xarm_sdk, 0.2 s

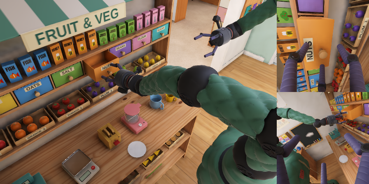R 465 -220 621, 17 98 -7, 98 -16 10, 102. L 705 161 513, 96 1 -27, -23 -50 -84, 72. Camera 45 586 1114, 54 -49 -68, -68 -74 0
right.set_servo_cartesian([465.4, -220.0, 621.3, 124.0, -82.9, 136.2])
right.set_gripper_position(850)
left.set_servo_cartesian([704.7, 161.0, 513.1, -108.0, -28.4, -80.8])
left.set_gripper_position(597)

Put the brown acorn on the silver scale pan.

right.set_servo_cartesian([465.4, -219.9, 621.4, 124.0, -82.8, 136.4])
left.set_servo_cartesian([701.1, 161.2, 512.9, -108.5, -28.6, -80.9])
